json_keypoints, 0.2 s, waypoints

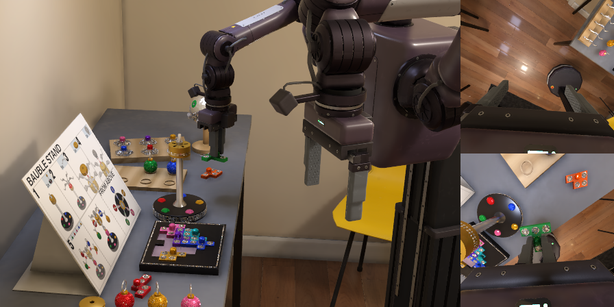R 252 -465 147, 0 -1 -100, -85 -52 0, 14. L 433 463 456, 0 0 -100, 0 -100 0, 110. Base. Camera 925 1308 899, -35 -86 -37, -93 36 2
{"right": {"points": [252.3, -463.7, 267.1, 267.1, -455.5, 147.0, 237.7, -473.5, 147.1]}, "left": {"points": [433.2, 463.1, 575.8, 432.9, 398.1, 455.8, 432.9, 528.1, 455.7]}, "base": [0.0, 0.0, 0.000]}

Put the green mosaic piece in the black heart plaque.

{"right": {"points": [282.4, -407.7, 260.4, 290.5, -402.5, 140.4, 274.5, -414.5, 140.4]}, "left": {"points": [433.3, 463.0, 575.6, 433.1, 397.9, 455.6, 433.1, 527.9, 455.6]}}
